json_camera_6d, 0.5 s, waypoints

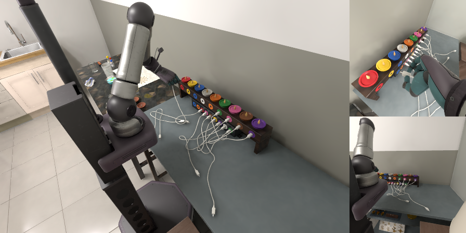R 6 -210 1147, 42 41 81, 73 38 -57, 1, tips 18 35 107, 18 59 109, 7 45 63, -10 42 56, -22 41 51. Base. Camera 801, -13 -75 -65
{"arm": {"position": [0.006, -0.210, 1.147], "rotation": [0.540, -0.830, 0.142, 0.730, 0.378, -0.570], "gripper": 0.001, "thumb": [0.018, 0.035, 0.107], "index": [0.018, 0.059, 0.109], "middle": [0.007, 0.045, 0.063], "ring": [-0.010, 0.042, 0.056], "little": [-0.022, 0.041, 0.051]}, "base": [0.000, 0.000, 0.000]}

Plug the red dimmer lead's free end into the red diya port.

{"arm": {"position": [0.014, -0.300, 1.085], "rotation": [0.368, -0.894, 0.255, 0.869, 0.233, -0.438], "gripper": 0.000, "thumb": [0.021, 0.059, 0.089], "index": [0.024, 0.034, 0.090], "middle": [0.007, 0.045, 0.063], "ring": [-0.010, 0.043, 0.055], "little": [-0.021, 0.041, 0.051]}, "base": [0.000, 0.000, 0.000]}
